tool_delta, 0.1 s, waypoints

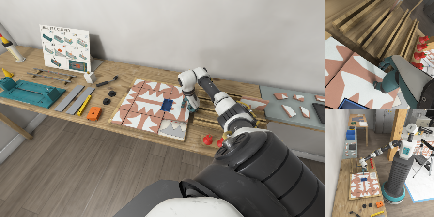R 141 677 569, -36 93 10, 90 37 -24, 35, tips 15 22 124, 23 73 125, 6 72 125, -10 41 65, -21 40 59. Base. Head -40 50. Camera 706, 0 77 64, 100 0 0

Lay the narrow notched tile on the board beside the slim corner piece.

R500505497490500500510t500495500i500504500m500506500r500500501l500500499 B500500500 E503498
